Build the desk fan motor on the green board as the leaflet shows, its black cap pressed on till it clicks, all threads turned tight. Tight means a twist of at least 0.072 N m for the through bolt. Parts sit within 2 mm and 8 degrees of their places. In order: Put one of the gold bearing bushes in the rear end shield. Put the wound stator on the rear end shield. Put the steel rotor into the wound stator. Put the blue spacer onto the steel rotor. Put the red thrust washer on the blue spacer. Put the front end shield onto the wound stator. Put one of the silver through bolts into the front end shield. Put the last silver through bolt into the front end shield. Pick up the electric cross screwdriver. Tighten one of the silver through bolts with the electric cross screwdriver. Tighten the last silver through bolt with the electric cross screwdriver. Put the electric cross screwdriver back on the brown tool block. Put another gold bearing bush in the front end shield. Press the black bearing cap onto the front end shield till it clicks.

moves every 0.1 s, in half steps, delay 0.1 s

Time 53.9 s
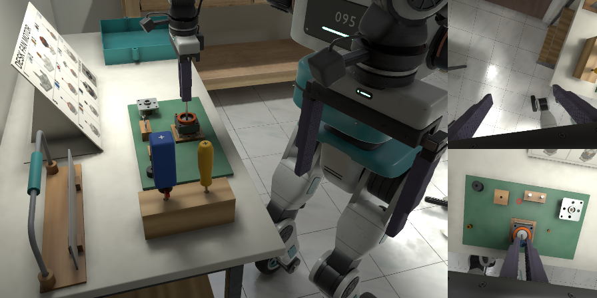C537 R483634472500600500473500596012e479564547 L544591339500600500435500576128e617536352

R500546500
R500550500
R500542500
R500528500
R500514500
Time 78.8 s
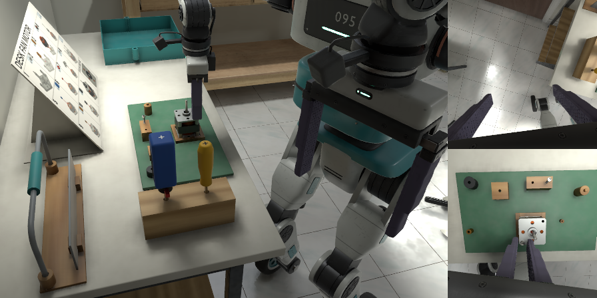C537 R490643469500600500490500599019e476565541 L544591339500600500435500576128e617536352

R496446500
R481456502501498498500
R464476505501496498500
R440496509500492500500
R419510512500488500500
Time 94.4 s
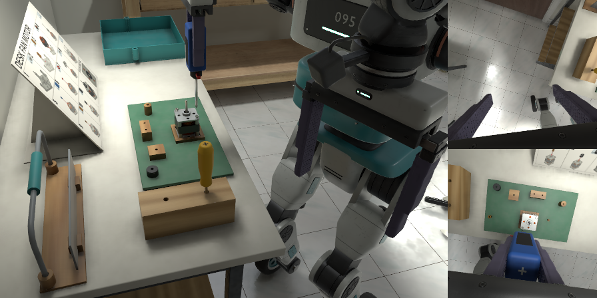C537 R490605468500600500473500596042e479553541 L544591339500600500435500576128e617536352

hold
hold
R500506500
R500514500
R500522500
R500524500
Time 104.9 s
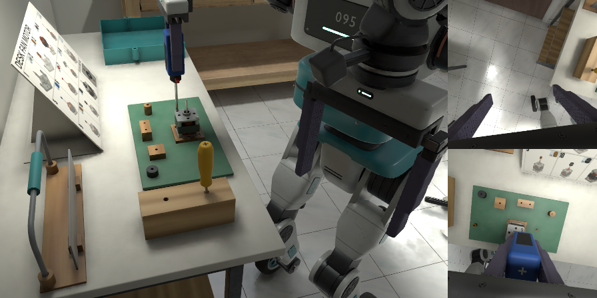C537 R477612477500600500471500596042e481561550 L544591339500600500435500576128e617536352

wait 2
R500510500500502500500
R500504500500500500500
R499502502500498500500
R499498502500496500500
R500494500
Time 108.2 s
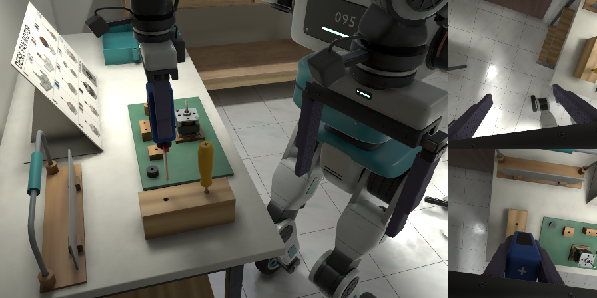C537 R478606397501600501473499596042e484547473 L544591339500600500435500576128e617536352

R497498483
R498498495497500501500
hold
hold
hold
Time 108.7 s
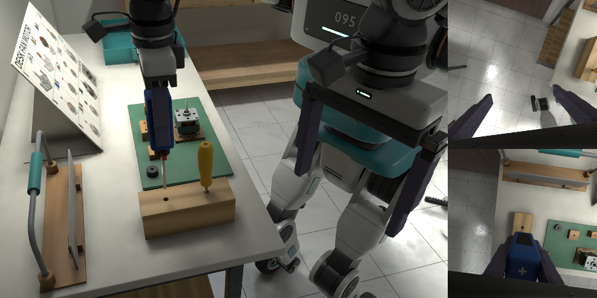C537 R478606394500600500473500596042e487548468 L544591339500600500435500576128e617536352

R500510500
R501522503
R501530503
R500534500
R500538500
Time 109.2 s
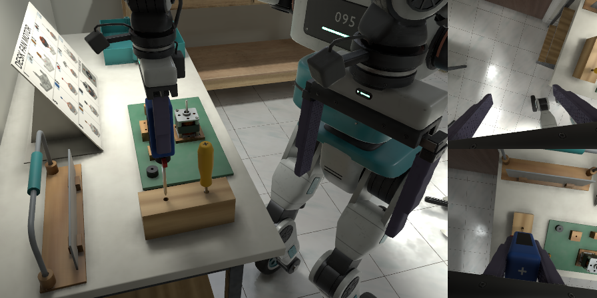C537 R478612394500600500473500596042e486550468 L544591339500600500435500576128e617536352

R500540500
R500550500
R500558500
R500550500
R500534500
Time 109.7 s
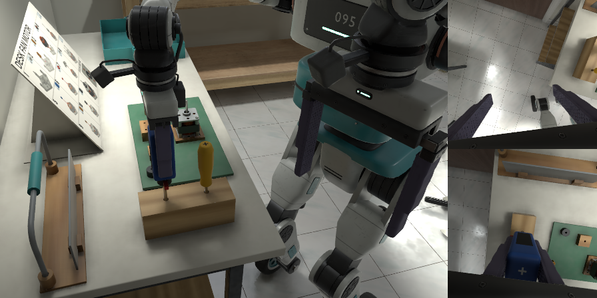C537 R478626394500600500473500596042e483556469 L544591339500600500435500576128e617536352

R499514502
hold
R500498500
hold
R502500501500500500517
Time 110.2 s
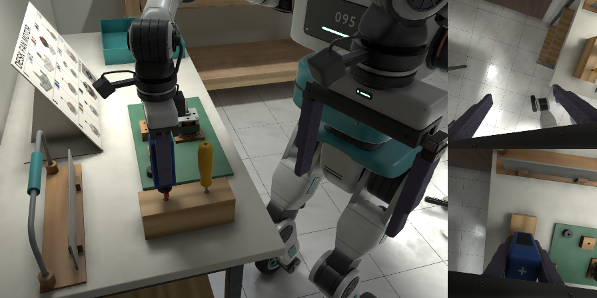C537 R478629394500600500473500596042e483558469 L544591339500600500435500576128e617536352

hold
hold
hold
R500498500
R500488500
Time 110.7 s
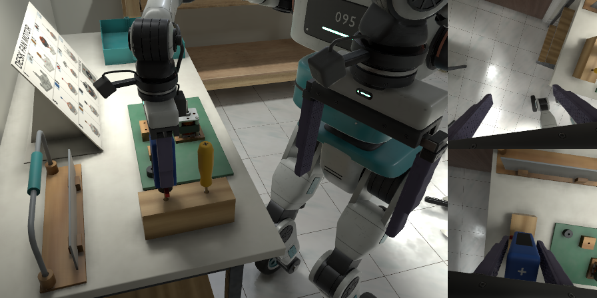C537 R478629394500600500473500596059e483558469 L544591339500600500435500576128e617536352

R500474500
R500450500
R500428500
R500416500
R502418501e520456496
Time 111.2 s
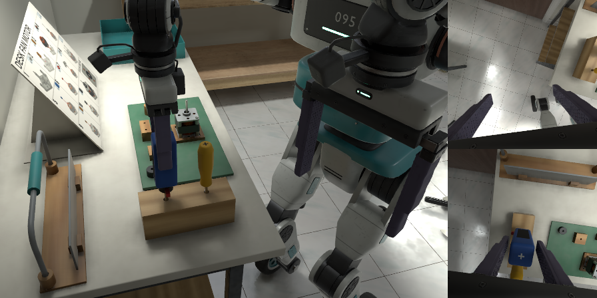C537 R478616394500600500473501596059e484554469 L544591339500600500435500576128e617536352

R507438512e509462509
R513462528
R522486552
R531508570502502501500
R533536569
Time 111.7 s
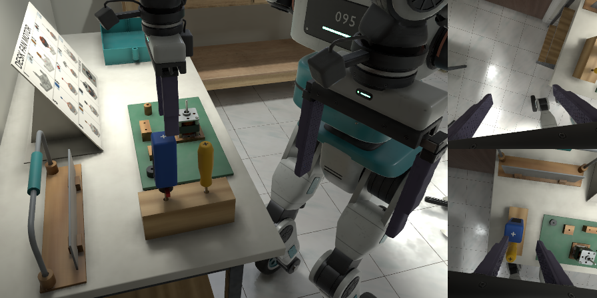C537 R482605402500600500474500596059e483545475 L544591339500600500435500576128e617536352

R529562560
R525578554
R523584549501502498500
R522586546e481528535
R522588546e484526532
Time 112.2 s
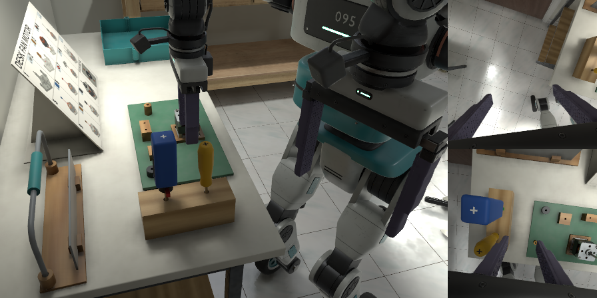C537 R489623418499600500475500597059e475550490 L544591339500600500435500576128e617536352

R522586546
R520584545
R518578542
R518568537
R514548527
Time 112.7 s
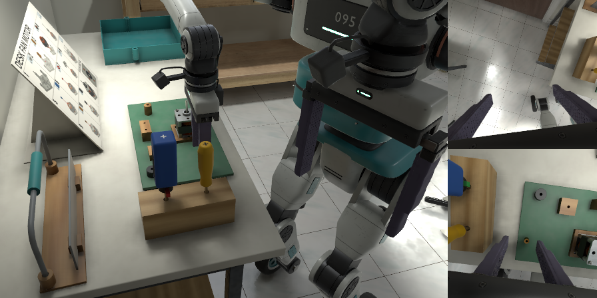C537 R495646430500600500475500597059e471559498 L544591339500600500435500576128e617536352

R507530517500502500500
R503514508
hold
hold
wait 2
R500512500500500500469
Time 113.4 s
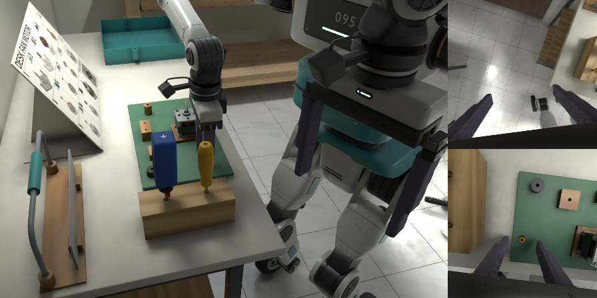C537 R497652433500600500476500597059e470562500 L544591339500600500435500576128e617536352

R500524500
R498528499
R498526499
R500516500
hold
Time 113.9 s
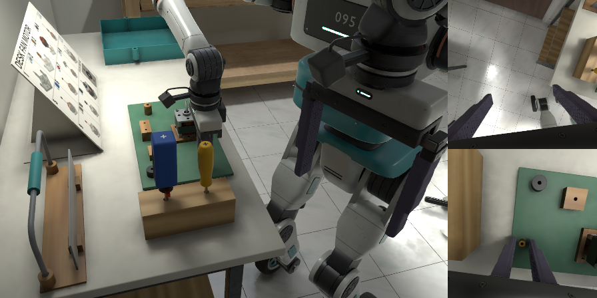C537 R496658433500600500476500597028e470565499 L544591339500600500435500576128e617536352

hold
hold
R500500500
hold
hold
R500500500501500498472
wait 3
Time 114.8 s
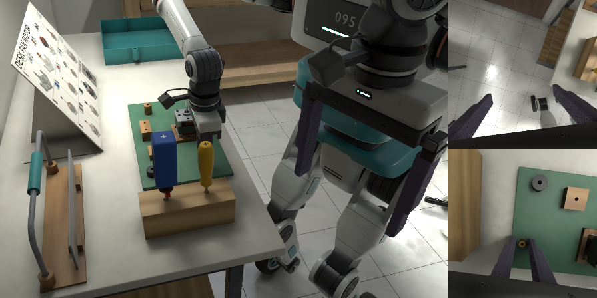C537 R496658433500600500476500597020e470566499 L544591339500600500435500576128e617536352

hold
hold
R500496500
R499486502
R497470512
R492456527e500472538
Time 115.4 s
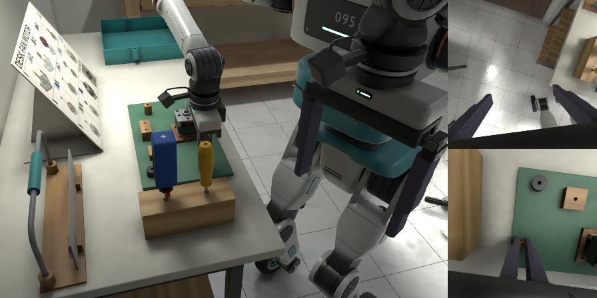C537 R496657434500600500476500597012e470565499 L544591339500600500435500576128e617536352

R485450546e500468560
R479450563
R474452574
R475450576
R475450576
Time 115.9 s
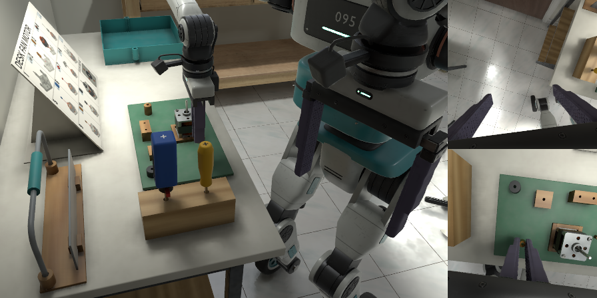C537 R492644447500600500476500597012e471559518 L544591339500600500435500576128e617536352

R475450576
R476454573
R478460565
R482468551
R488480534
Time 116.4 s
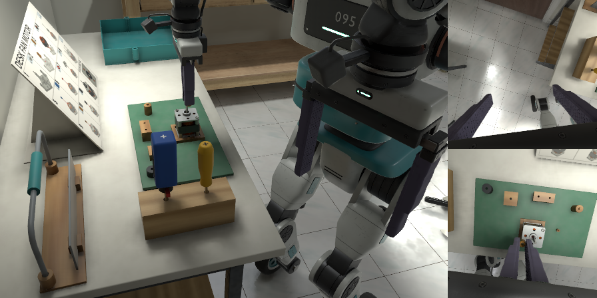C537 R485631467500600499476501597012e477561542 L544591339500600500435500576128e617536352

R493490519
R497496507500498500500
hold
hold
hold
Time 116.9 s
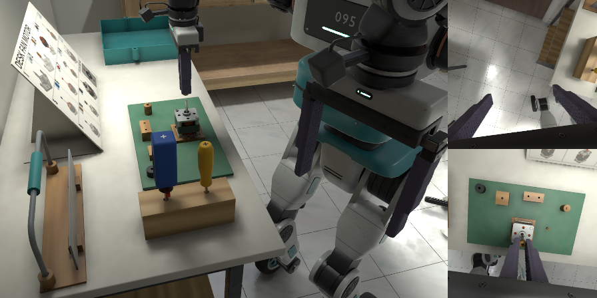C537 R483628472500600500475500597012e480562548 L544591339500600500435500576128e617536352

hold
R500512500
R500524500500502500500
R500532500
R502536501e499504497
R500540500e499502497
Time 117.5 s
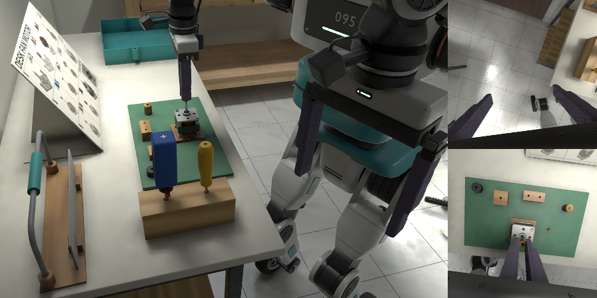C537 R483633472500600500476500597012e479564547 L544591339500600500435500576128e617536352

R500540500
R500530500
R500518500
R500508500
R500506500
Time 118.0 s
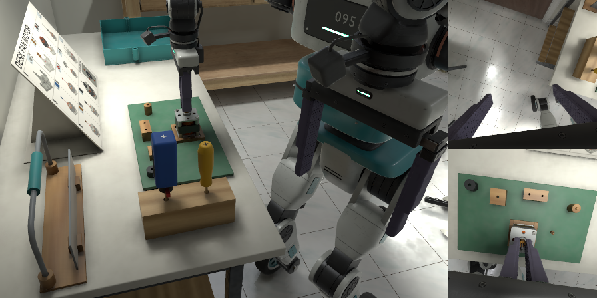C537 R483641472500600500476500597012e479565547 L544591339500600500435500576128e617536352

hold
hold
R500502500500500500500
R500498500
hold
R502498501
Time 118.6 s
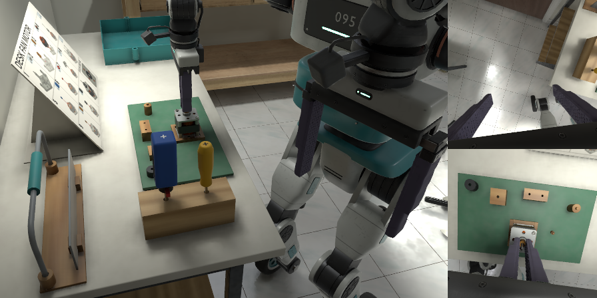C537 R483641472500600500476500597012e479565547 L544591339500600500435500576128e617536352

R502502501
R500506500
R500506500
hold
hold
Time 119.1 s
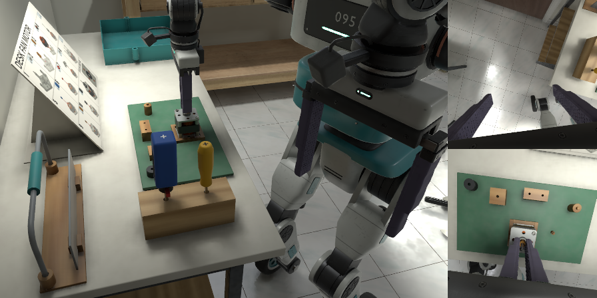C537 R483642472500600500476500597012e479565547 L544591339500600500435500576128e617536352

R500506500
R500510500
R500508500
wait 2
R500502500500500500530
hold
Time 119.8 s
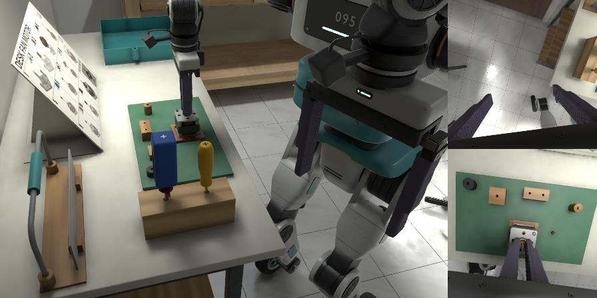C537 R484643472500600500476500597012e479566547 L544591339500600500435500576128e617536352

hold
hold
hold
hold
R500492500
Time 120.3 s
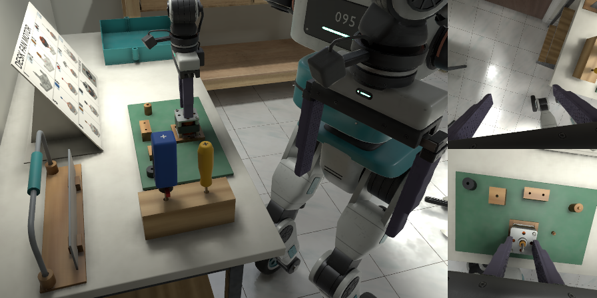C537 R484643472500600500476500597042e479566547 L544591339500600500435500576128e617536352

R500482500
R498468499
R499452497
R493454486
R485472466
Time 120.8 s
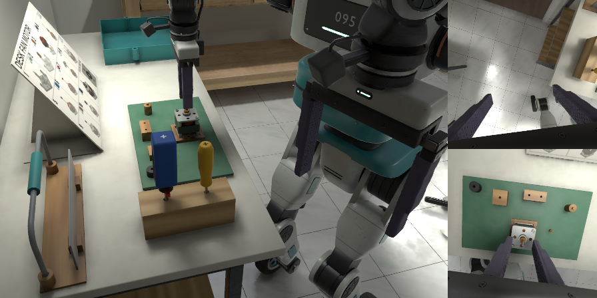C537 R483635472500600500476500597042e479564547 L544591339500600500435500576128e617536352

R478498445
R470518428e474478425
R467532420e474484415
R465540419e477498414
R465546419e481506414
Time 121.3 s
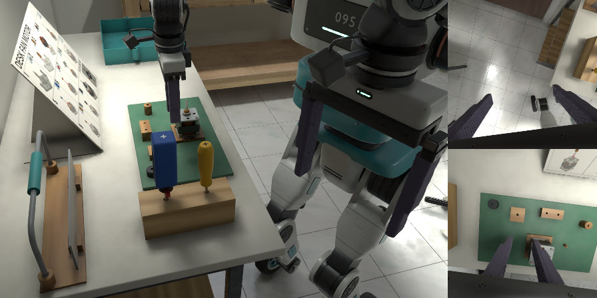C537 R476638454500600501476499597042e473559530 L544591339500600500435500576128e617536352

R464546417
R466544422
R470540428
R476532444
R483520461
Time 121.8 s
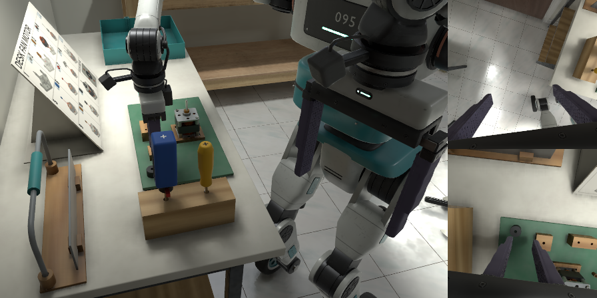C537 R467649433501600501476499597042e470563507 L544591339500600500435500576128e617536352

R490512480
hold
hold
hold
hold
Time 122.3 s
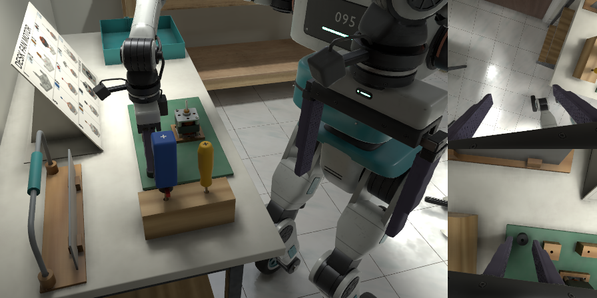C537 R466651429500600500476500597042e470565502 L544591339500600500435500576128e617536352

hold
R498506499
R498516499
R500528500
R500534500
R500530500
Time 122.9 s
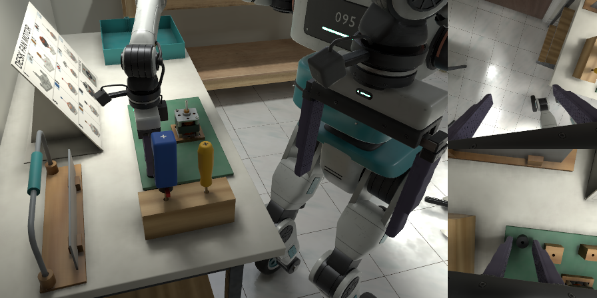C537 R465656429500600500476500597042e470566501 L544591339500600500435500576128e617536352

R500520500
R500510500
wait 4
R500500500500500500460
R500500500500500500460
R500500500500500500460
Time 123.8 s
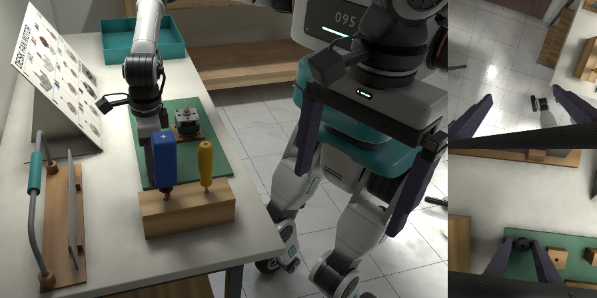C537 R465660429500600500476500597042e470569501 L544591339500600500435500576128e617536352

R500500500500500500460
hold
hold
R499494502
R501482503
R507468514
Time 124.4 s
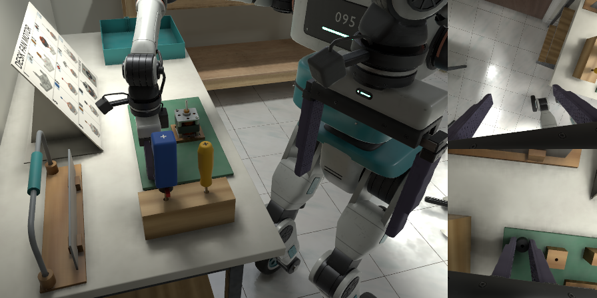C537 R465659429500600500476500597026e470568501 L544591339500600500435500576128e617536352

R514456531e501470536
R522448551
R529448569
R531450579
R533448580
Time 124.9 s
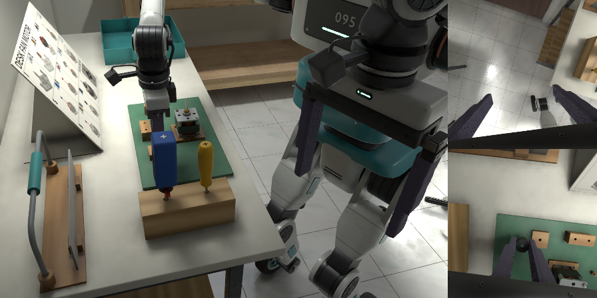C537 R470647440499600499476501597026e470562514 L544591339500600500435500576128e617536352

R535448581
R535450581
R534456578e526496576
R533468575
R525480563
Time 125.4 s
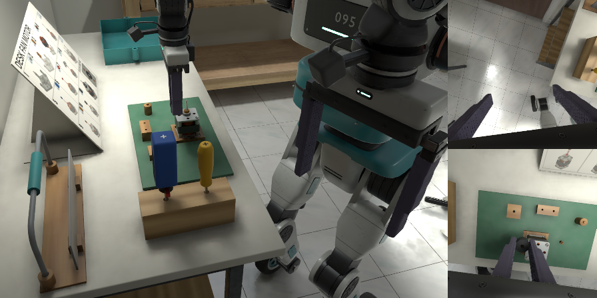C537 R479633462499600499476501597026e475560538 L544591339500600500435500576128e617536352

R517490544
R509496522
R503500508
hold
hold
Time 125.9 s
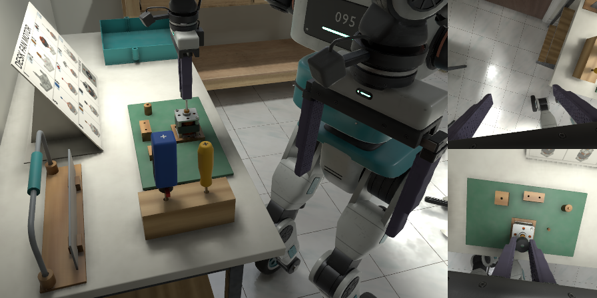C537 R483630472500600500476500597026e480562548 L544591339500600500435500576128e617536352

hold
hold
R500512500
R500524500
R500532500
R502534501
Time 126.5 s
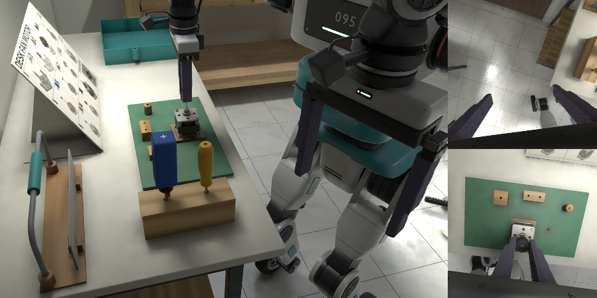C537 R483633472500600500476500597026e479563547 L544591339500600500435500576128e617536352

R500534500
R500534500
R500526500
R500516500
hold
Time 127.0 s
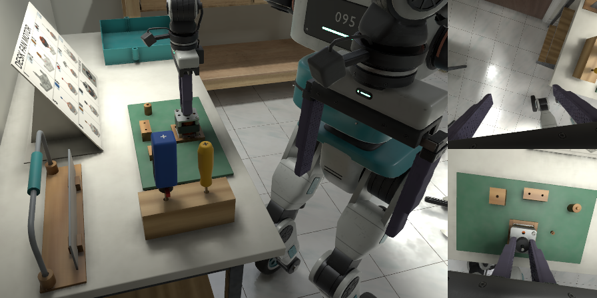C537 R483642472500600500476500597026e479566547 L544591339500600500435500576128e617536352

R500502500
hold
hold
R500506500
R500510500
R500510500
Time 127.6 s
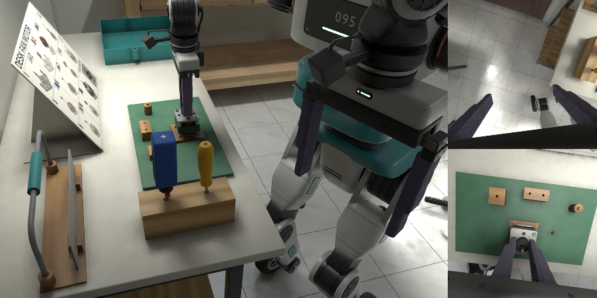C537 R483644472500600500476500597026e479566547 L544591339500600500435500576128e617536352

R500512500
R500516500
R500518500
hold
hold
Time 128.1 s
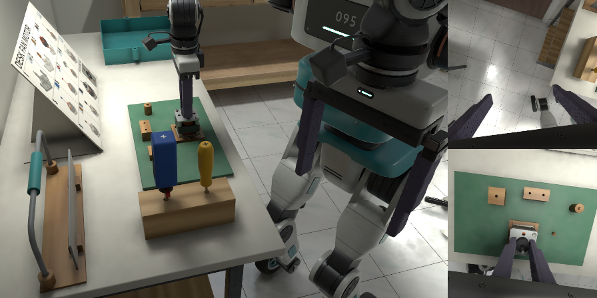C537 R483644472500600500476500597026e478566547 L544591339500600500435500576128e617536352

R500512500
R500508500
R500502500
R500496500e501494498
Re501490498
hold
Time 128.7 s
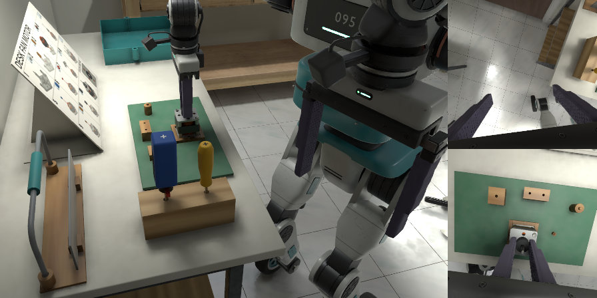C537 R483644472500600500476500597026e479566547 L544591339500600500435500576128e617536352

hold
R500496500500500500518
hold
hold
hold
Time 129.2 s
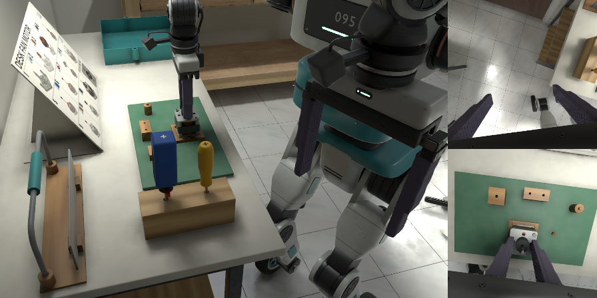C537 R483644472500600500476500597044e479565547 L544591339500600500435500576128e617536352

R500498500
R500490500
R502478501
R510460503
R518442504
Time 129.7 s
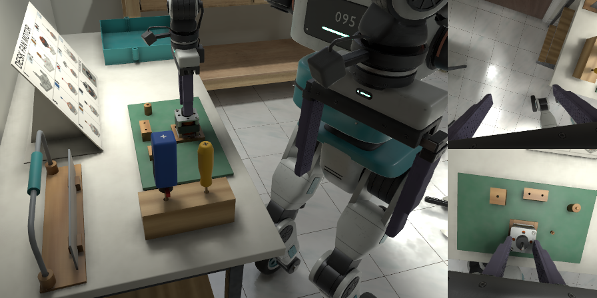C537 R484640473500600500476500597044e479565547 L544591339500600500435500576128e617536352

R523428507
R526420506
R526424506
R522434506
R515454505
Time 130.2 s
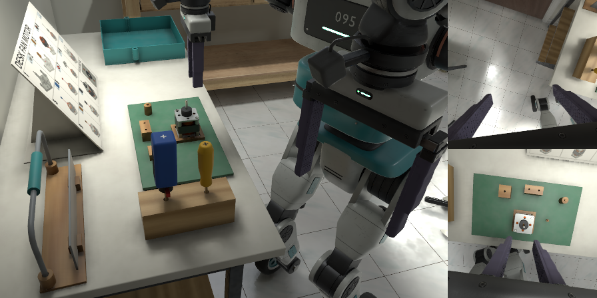C537 R490620474499600500476500597044e481560549 L544591339500600500435500576128e617536352

R510474503e504482497
R504488500e503486499
Re499498497
hold
hold
